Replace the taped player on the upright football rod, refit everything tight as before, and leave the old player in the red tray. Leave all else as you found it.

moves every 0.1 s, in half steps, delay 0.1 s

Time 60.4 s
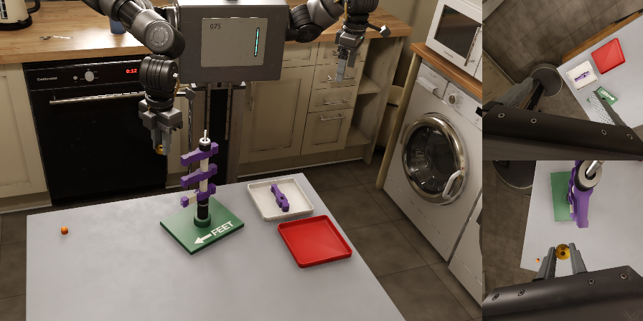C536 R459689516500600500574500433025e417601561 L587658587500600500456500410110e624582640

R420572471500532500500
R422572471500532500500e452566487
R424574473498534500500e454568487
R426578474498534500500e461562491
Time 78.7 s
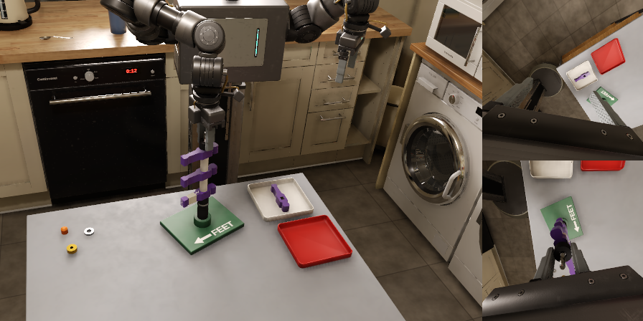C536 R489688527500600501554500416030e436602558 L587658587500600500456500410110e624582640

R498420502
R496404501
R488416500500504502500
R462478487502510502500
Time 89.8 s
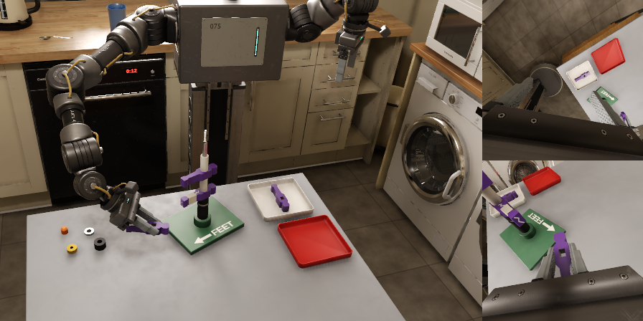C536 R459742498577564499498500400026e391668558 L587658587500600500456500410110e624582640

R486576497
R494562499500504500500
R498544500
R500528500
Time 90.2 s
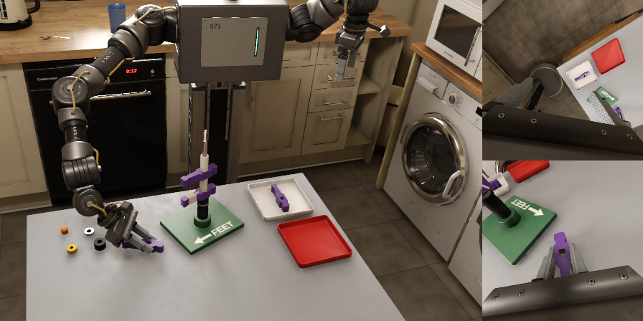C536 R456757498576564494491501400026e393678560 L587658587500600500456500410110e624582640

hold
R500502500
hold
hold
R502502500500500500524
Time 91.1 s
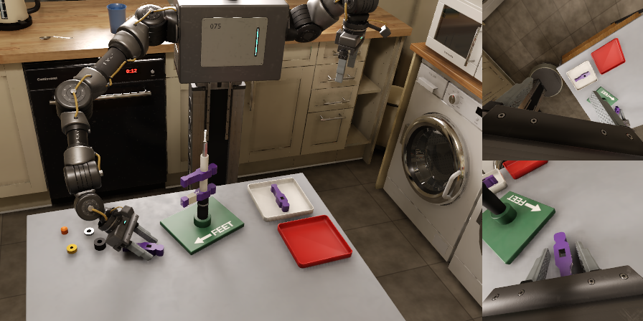C536 R456760498576564493491500400050e394680560 L587658587500600500456500410110e624582640

hold
R487480502
R475458503
R474434509500494500500
R488420518500486500500
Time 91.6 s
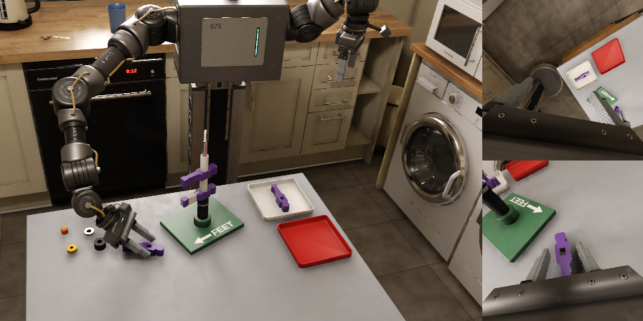C536 R454756498576564493491500400050e391677560 L587658587500600500456500410110e624582640

R516408525500476500500
R539406532500468500500
R553406534500462500500
R552406536500460500500
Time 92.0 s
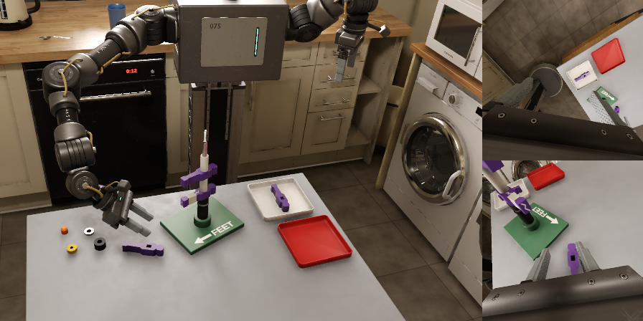C536 R455738502576564504505500400050e388666559 L587658587500600500456500410110e624582640

R552404538502462500500
R550404538502462500500
R550404536500462500500
R550406536500462500500
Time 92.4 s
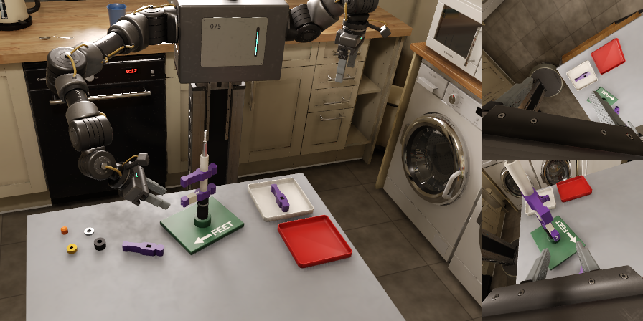C536 R466719510573564524532500405050e395652554 L587658587500600500456500410110e624582640

R552406536500462500500
R550410536502462500500
R550430536502468500500
R546458535500476500500
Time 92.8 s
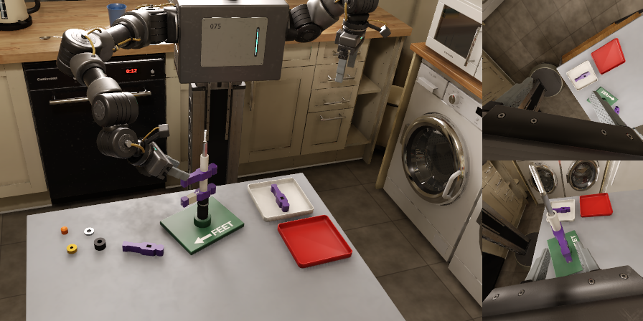C536 R476700517564564542555500417050e407637550 L587658587500600500456500410110e624582640

R533486529500486500500
R521504518
R509508508
hold
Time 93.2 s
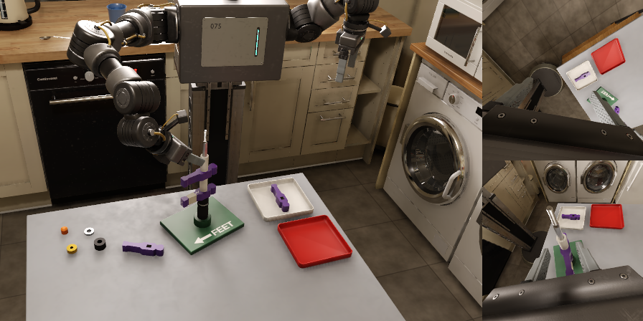C536 R483695523558565549565500424050e413632549 L587658587500600500456500410110e624582640

hold
hold
R509512508
R519522516
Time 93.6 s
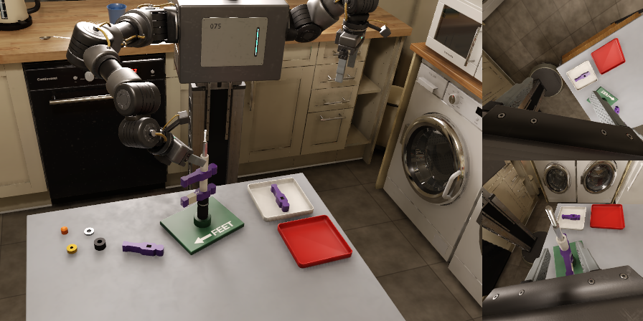C536 R484696523558565549564500424050e413633549 L587658587500600500456500410110e624582640

R526530523
R526528523
R521524518
R514516511
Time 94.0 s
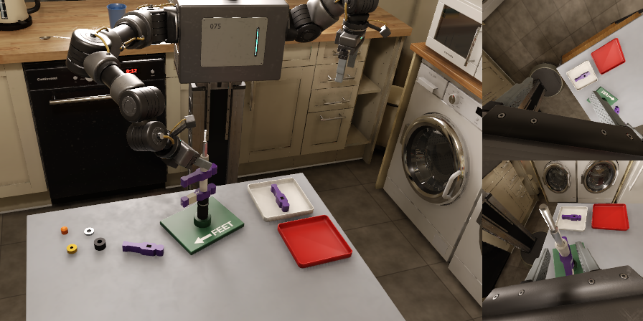C536 R488701527558565549565500424050e412638549 L587658587500600500456500410110e624582640

R507508505
hold
hold
R500500502500500500460
R500500502500500500460
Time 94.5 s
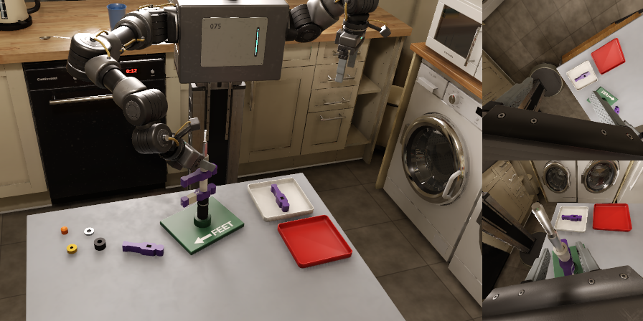C536 R490703528558565549564500424050e412640548 L587658587500600500456500410110e624582640

R500500500500500500460
R500498500500500500460
R500498500500500500470
hold
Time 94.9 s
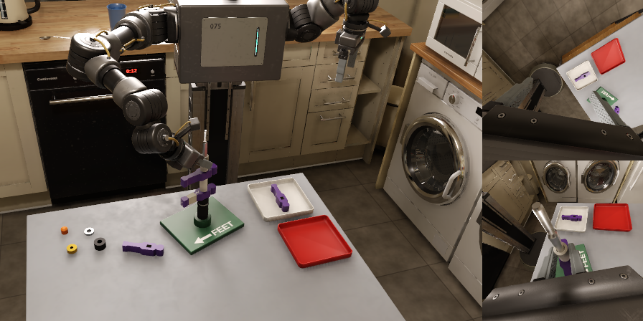C536 R490703529558565549564500424021e412640548 L587658587500600500456500410110e624582640

R500500500
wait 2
R500484500
R500466500
R500446500
R500432502
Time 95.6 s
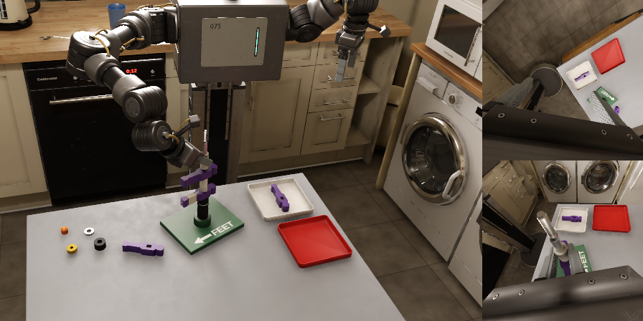C536 R490700528558565549564500423021e411638549 L587658587500600500456500410110e624582640

R500418502
R500412502
R500410500
R502412500
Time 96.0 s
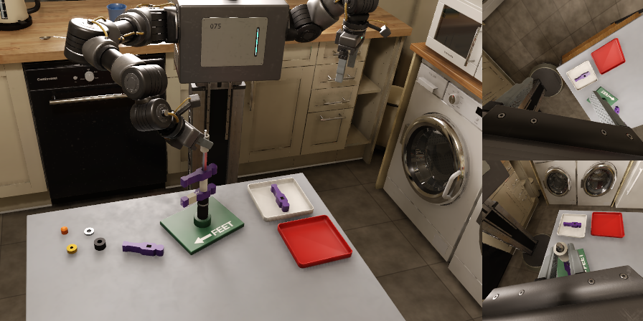C536 R490685529558565549564500423021e411629551 L587658587500600500456500410110e624582640

R501412504
R506422513500504500500
R513470537502516500500
R519522561502530500500
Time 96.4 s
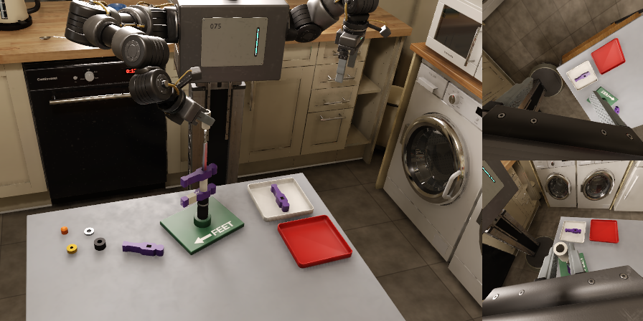C536 R491667530559565548564500423021e411619553 L587658587500600500456500410110e624582640

R519556573500538498500
R519566575498540498500
R522572575500538498500
R527576572500538498500
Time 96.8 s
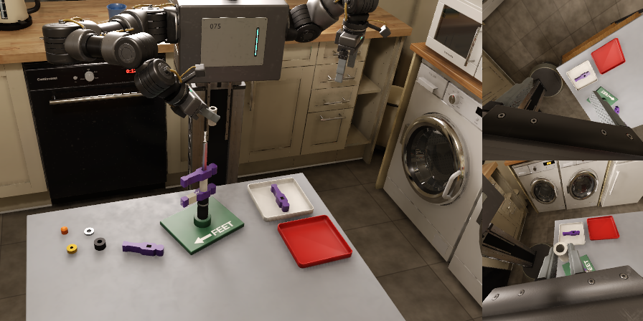C536 R495675543568565534544500410021e393636556 L587658587500600500456500410110e624582640

R531584565500536498500
R528592556500534498500
R524600543500528500500e503558496
R523604531500524500500e513564494
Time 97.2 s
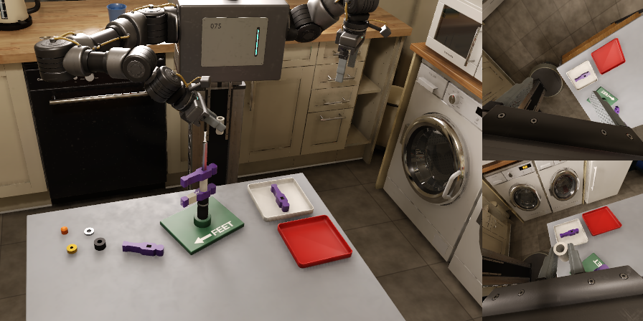C536 R500692556575565516520500402021e387650559 L588658587500600500456500410110e624582640

R525608521500522500500e520568493
R526608513500520500500e523578496
R526610505500516500500e522584500
R525610499500514500500e524586504
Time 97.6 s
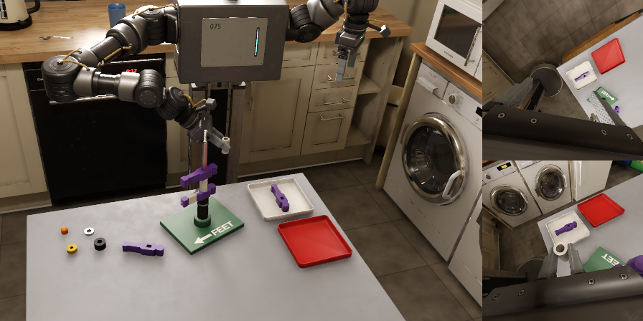C536 R505713561576565504505500400021e390663558 L587658587500600500456500410110e624582640

R523610496500512500500e524586511
R523610496500512500500e524584515
R519604495500510500500e521576518
R517596497500508500500e519568520
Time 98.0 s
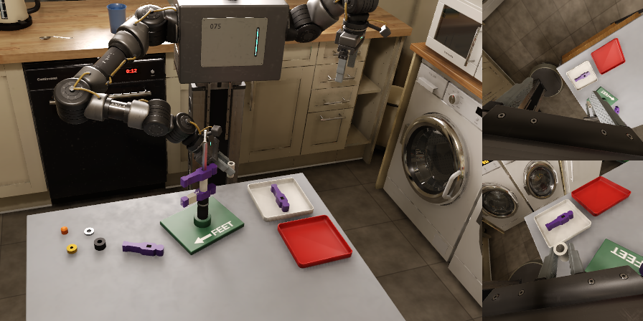C536 R510736560576565497496501400021e395680559 L587658587500600500456500410110e624582640

R511582498498506500500e515556519
R504566501
R500546500
R500528500
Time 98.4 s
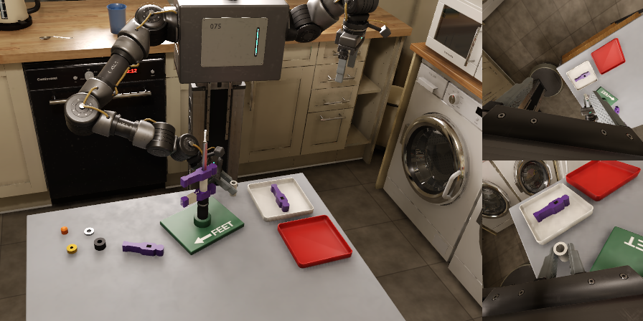C536 R513753560576565494492500400021e399692563 L587658587500600500456500410110e624582640

R500514500
hold
hold
R500502500500500500529
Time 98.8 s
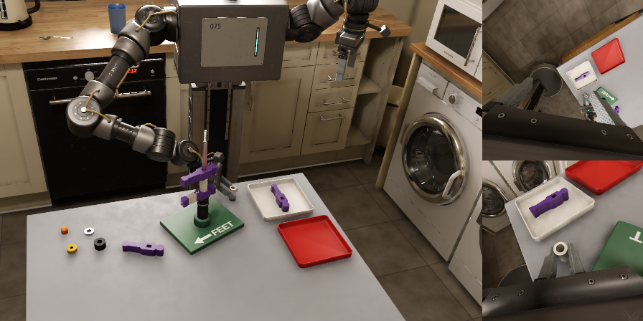C536 R513757560576564494492500400021e399695564 L587658587500600500456500410110e624582640

hold
hold
R500500500
hold
hold
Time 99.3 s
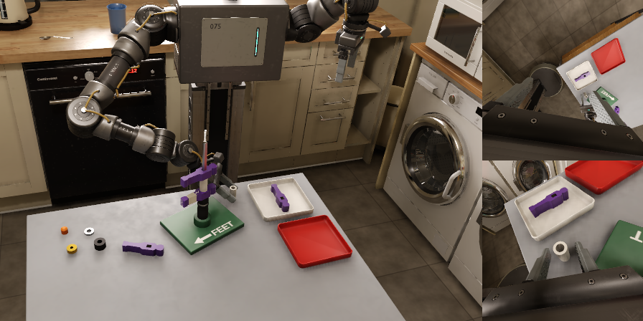C536 R513757560576564494492500400050e399695564 L587658587500600500456500410110e624582640

hold
hold
R490480500
R480458500
R465438500500498500500
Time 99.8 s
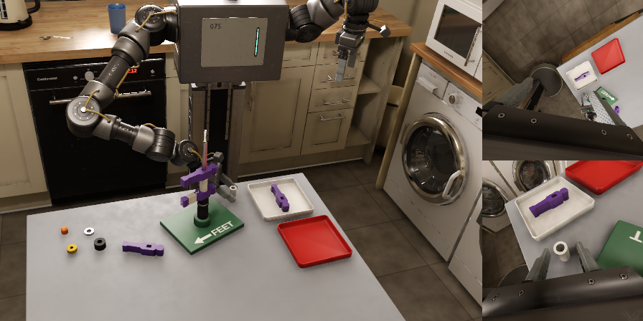C536 R512756560576564494492500400050e398694564 L587658587500600500456500410110e624582640

R456428498500496500500
R443422489500488500500
R435424480502480500500
R428426472502474500500
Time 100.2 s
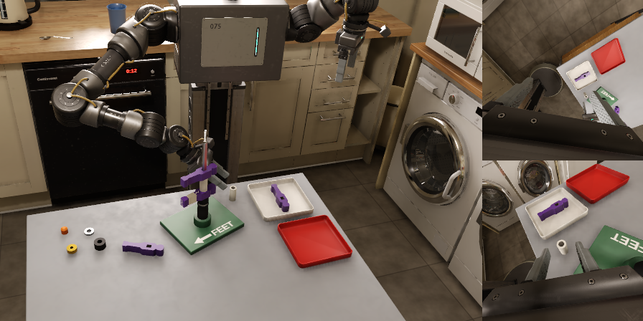C536 R503742559576564496495500400050e389683564 L587658587500600500456500410110e624582640

R424428470500472500500
R424430470500472500500
R424428470500472500500
R425426468502470500500e474432509
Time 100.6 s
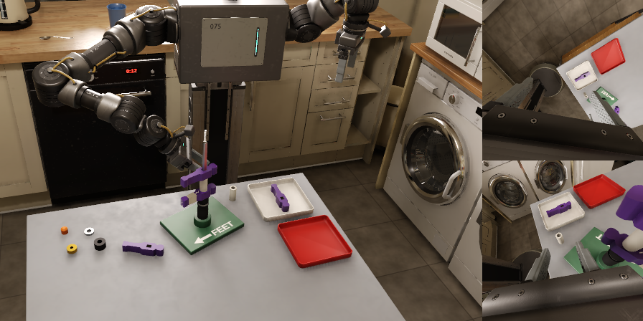C536 R489727554576564510513500401050e378669567 L587658587500600500456500410110e624582640

R427426464502470500500
R435428455500468500500
R445430445500464500500
R468438433500462500500
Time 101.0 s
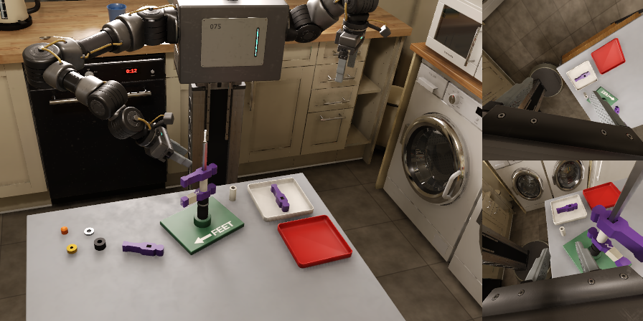C536 R474713546572564525533500406050e374656568 L587658587500600500456500410110e624582640

R496448422502464500500
R528464416502466500500
R552480418500470500500e659434424
R563498436498476502500e649444443
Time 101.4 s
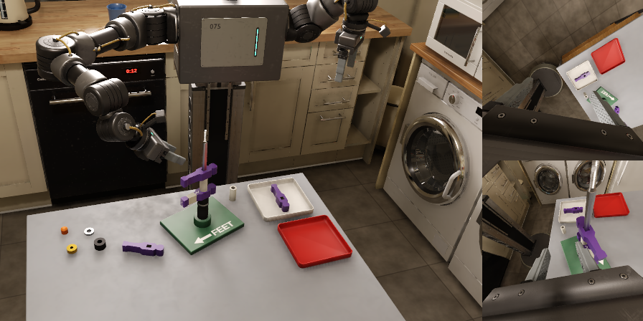C536 R471702532564564543555501417050e392645556 L587658587500600500456500410110e624582640

R559510458498482502500e619462463
R542516483
R522516500
R507510505
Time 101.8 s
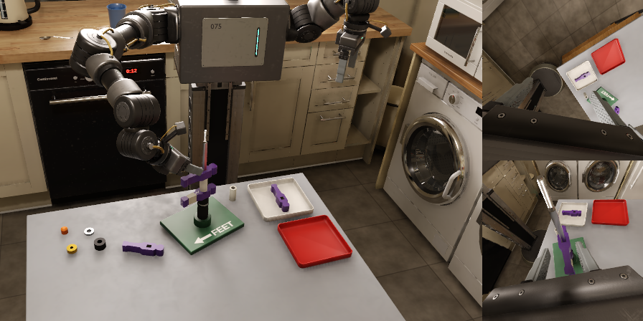C536 R483703522558564551566501425050e415637548 L588658587500600500456500410110e624582640

hold
R500500500500498500500
R502500500
hold
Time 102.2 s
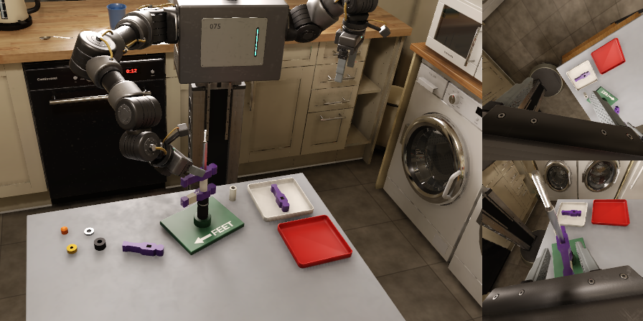C536 R483704523558564551566500425050e415638548 L587658587500600500456500410110e624582640

hold
hold
hold
R498502500
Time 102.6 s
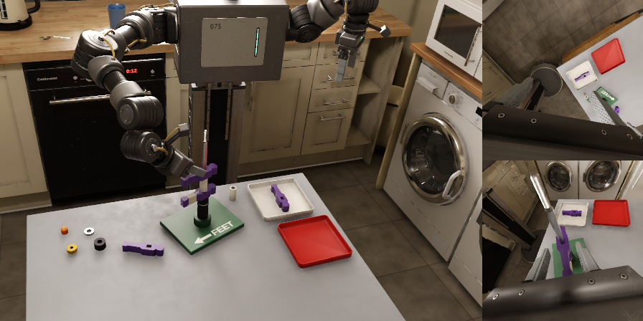C536 R484704523557564551566500425050e416638547 L587658587500600500456500410110e624582640

hold
hold
hold
R508510510
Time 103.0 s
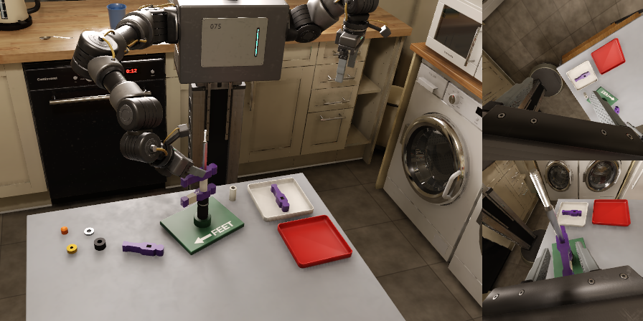C536 R484705523557564551566500425050e416638547 L587658587500600500456500410110e624582640

R519520518
R526528525
R526528523
R521524520
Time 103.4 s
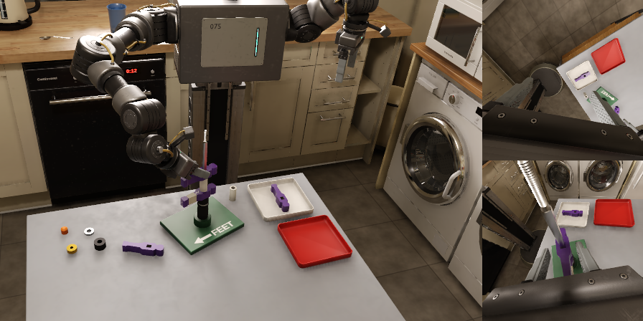C536 R487709527557564551566501425050e415641547 L587658587500600500456500410110e624582640

R514514513
R507506505
hold
hold
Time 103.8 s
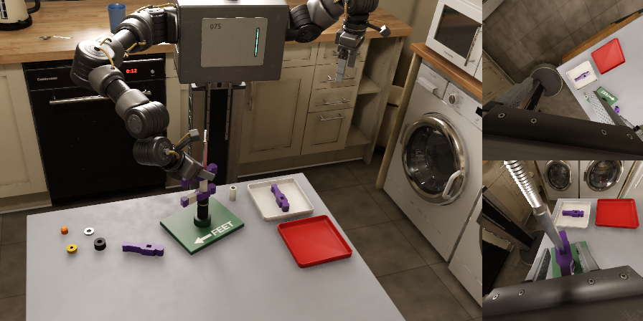C536 R490712529557564551566500425050e414644547 L587658587500600500456500410110e624582640

R500500500500500500460
R500500502500500500460
R500500502500500500460
R500500500500500500466
hold
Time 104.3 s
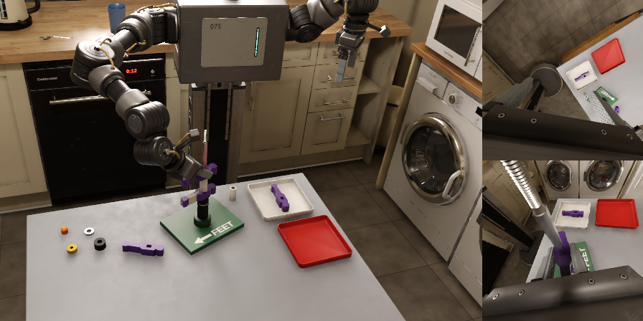C536 R490712529557564551566500425027e414645547 L587658587500600500456500410110e624582640

hold
hold
hold
R498484502
R498468502
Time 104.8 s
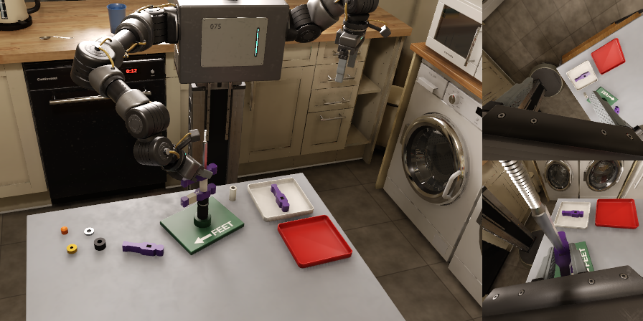C536 R490712529557564551566500425026e414644547 L587658587500600500456500410110e624582640

R498442502
R498424502
R500410502
R498402502
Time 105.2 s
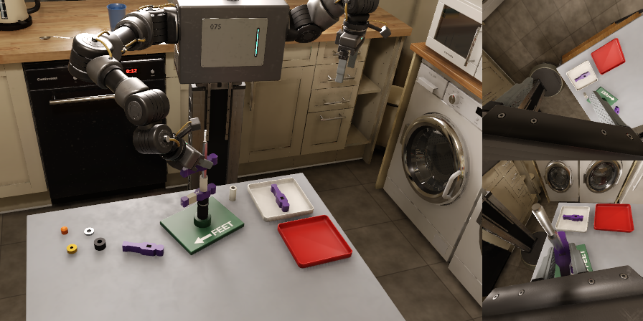C536 R490701529557565551566501425026e413639548 L587658587500600500456500410110e624582640

R498398500
R498402502
R498404502
R496404501
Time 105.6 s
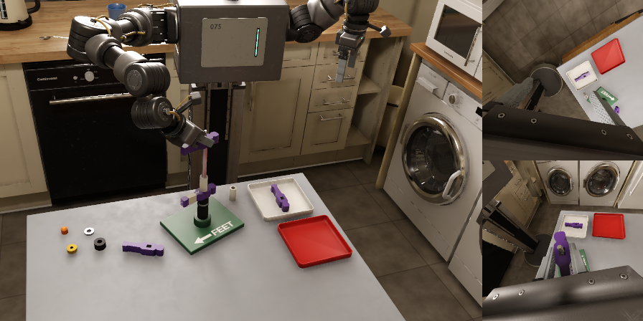C536 R490683529557565551566501425026e413628550 L587658587500600500456500410110e624582640

R490414510500504498500
R479436523500508500500
R460488539500514500500
R446542547500520500500
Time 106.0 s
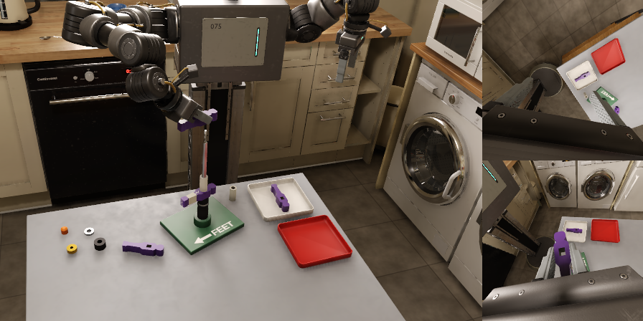C536 R487668531559565548563500422026e409620554 L588658587500600500456500410110e624582640

R440578538502526498500
R439590523502528498500
R444594508500526500500
R447594498500526500500
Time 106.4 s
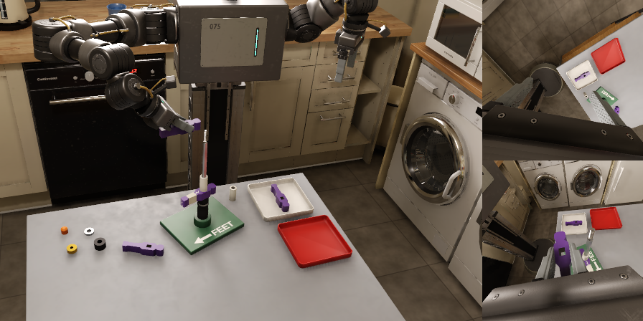C536 R475683538567564537548500413026e387635561 L587658587500600500456500410110e624582640

R449598490500526500500
R448598486500526500500
R446598482500526500500
R447596480500526500500
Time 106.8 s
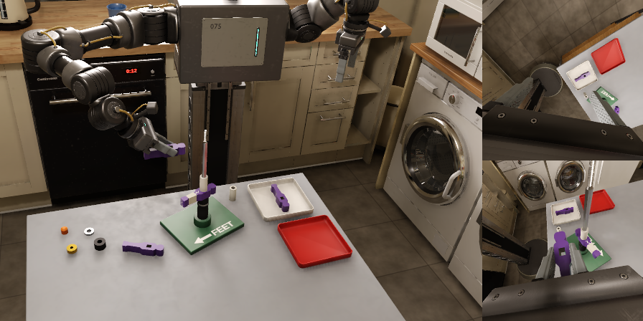C536 R465702536573564525532500405026e375647568 L587658587500600500456500410110e624582640

R449596480500524502500
R449596480500524502500
R449598480500524500500
R447598480498526500500
